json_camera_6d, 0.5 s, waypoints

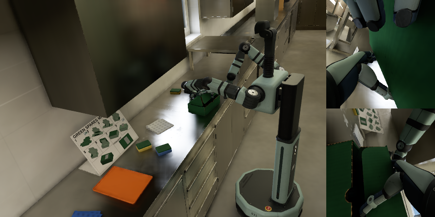R 332 -97 2065, -42 51 75, -91 -20 -37, 81, tips 15 -29 91, 19 99 98, 3 101 98, -11 97 98. L 256 -70 2167, 9 85 51, -58 46 -67, 81, tips 13 21 97, 18 -100 97, 4 -100 99, -11 -101 96. Base. Camera 1975, -14 -87 -48
{"right": {"position": [0.332, -0.097, 2.065], "rotation": [0.038, 0.833, -0.551, -0.907, -0.202, -0.369], "gripper": 0.081, "thumb": [0.015, -0.029, 0.091], "index": [0.019, 0.099, 0.098], "middle": [0.003, 0.101, 0.098], "ring": [-0.011, 0.097, 0.098]}, "left": {"position": [0.256, -0.070, 2.167], "rotation": [0.811, 0.236, -0.536, -0.578, 0.465, -0.671], "gripper": 0.081, "thumb": [0.013, 0.021, 0.097], "index": [0.018, -0.100, 0.097], "middle": [0.004, -0.100, 0.099], "ring": [-0.011, -0.101, 0.096]}, "base": [0.000, 0.000, 0.000]}

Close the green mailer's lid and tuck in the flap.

{"right": {"position": [0.332, -0.098, 2.066], "rotation": [0.048, 0.838, -0.544, -0.909, -0.190, -0.372], "gripper": 0.081, "thumb": [0.016, -0.022, 0.095], "index": [0.016, 0.100, 0.097], "middle": [0.003, 0.099, 0.099], "ring": [-0.011, 0.095, 0.100]}, "left": {"position": [0.258, -0.071, 2.166], "rotation": [0.807, 0.242, -0.538, -0.584, 0.463, -0.667], "gripper": 0.081, "thumb": [0.018, 0.023, 0.097], "index": [0.023, -0.102, 0.097], "middle": [0.004, -0.101, 0.099], "ring": [-0.011, -0.101, 0.096]}, "base": [0.000, 0.000, 0.000]}
